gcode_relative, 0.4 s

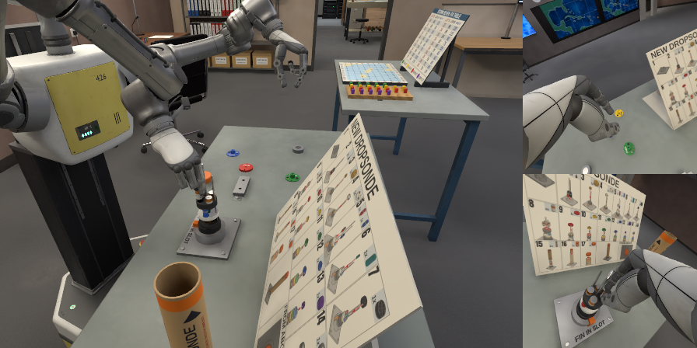R 531 -89 162, 13 13 -98, 86 -51 4, 2, tips 16 37 134, 18 63 135, 7 49 68, -11 46 60. L 613 286 322, 9 -29 -95, -98 -19 -3, 9, tips 16 -33 134, 17 -69 136, 7 -47 80, -11 -44 71. Base. Camera 933 -574 566, -38 77 -52, 90 43 -1

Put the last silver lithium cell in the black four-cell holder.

T1 G91 G1 X0.3 Y1.2 Z-6.0 A0.4 B0.2 C0.0 S0.0
T2 G91 G1 X0.0 Y0.0 Z0.0 A0.0 B0.0 C0.0 S9.5
